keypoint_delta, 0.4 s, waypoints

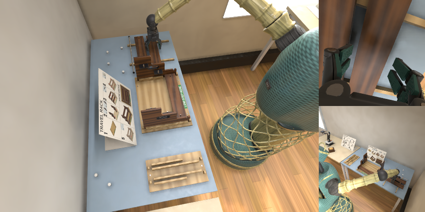R -49 1001 1114, 0 100 0, 99 0 17, 88. Base. Camera 1059, 0 87 49, 100 0 0

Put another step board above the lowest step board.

R500536500499499500499500500 B500500500
